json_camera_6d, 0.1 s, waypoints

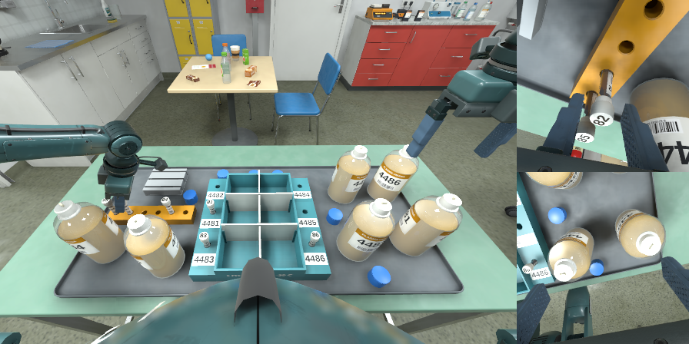R 328 -39 345, 0 71 71, 100 0 0, 110. L -372 81 549, -39 72 57, 27 68 -68, 37. Base. Head 0 45. Camera 530, 0 -71 -71
{"right": {"position": [0.328, -0.039, 0.345], "rotation": [0.005, -0.706, 0.708, 1.000, 0.002, -0.005], "gripper": 0.110}, "left": {"position": [-0.372, 0.081, 0.549], "rotation": [0.881, 0.113, 0.460, 0.268, 0.682, -0.681], "gripper": 0.037}, "base": [0.000, 0.000, 0.000], "head": [-0.001, 0.785]}

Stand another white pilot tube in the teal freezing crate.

{"right": {"position": [0.328, -0.039, 0.345], "rotation": [-0.002, -0.708, 0.706, 1.000, -0.002, 0.001], "gripper": 0.110}, "left": {"position": [-0.372, 0.081, 0.549], "rotation": [0.881, 0.113, 0.460, 0.268, 0.682, -0.681], "gripper": 0.016}, "base": [0.000, 0.000, 0.000], "head": [-0.001, 0.785]}
